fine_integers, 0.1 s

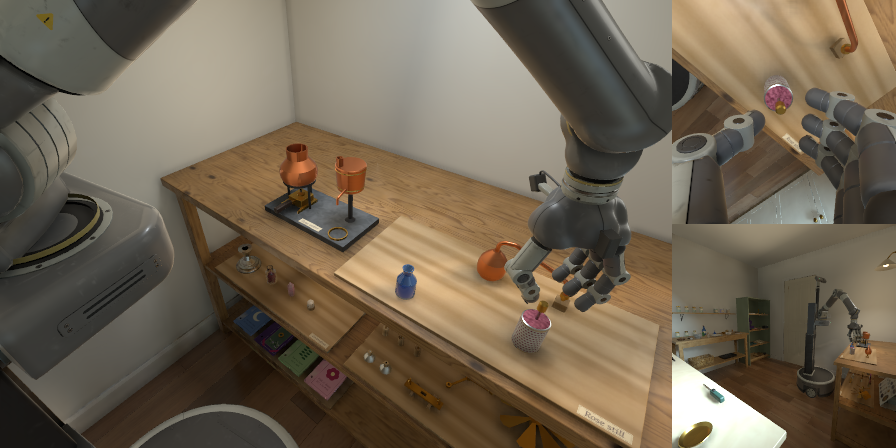R 441 -549 155, 6 -9 -99, 56 -82 10, 40, tips 0 -33 176, 30 31 178, 0 30 178, -30 30 178. Camera -56 -449 572, 70 39 -60, 48 -87 -1
44136,-54874,15499,29061,8951,461,3987,0,-3311,17615,3034,3056,17780,0,3006,17811,-3034,2995,17778

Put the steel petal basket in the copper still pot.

44097,-54798,14482,29100,8824,454,2914,0,-2711,17615,3034,2656,17780,0,2506,17811,-3034,2595,17778
